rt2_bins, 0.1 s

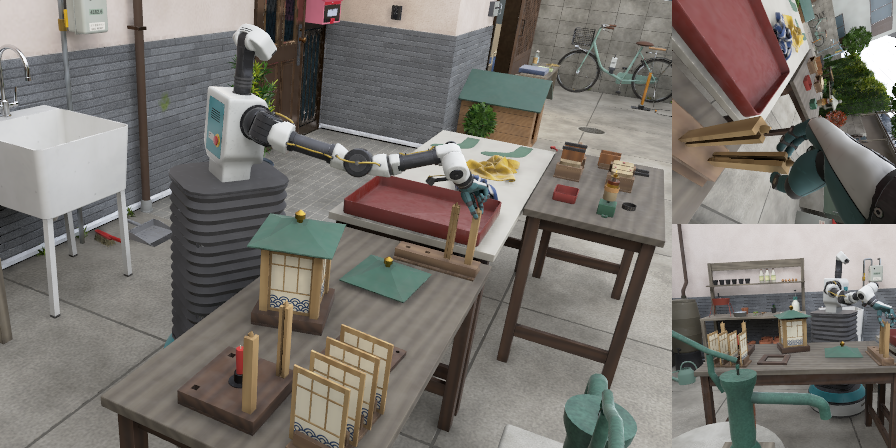R 610 -648 972, 27 -38 -88, 83 56 2, 31, tips 15 24 124, 24 69 125, 7 69 125, -10 40 66, -22 39 59. Base. Camera -874 -2041 1758, 50 76 -40, 85 -52 8

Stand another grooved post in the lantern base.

0 127 128 128 128 128 128 194 128 129 128 128 126 128 128 126 128 128 128 128 128 128 128 128 128 128
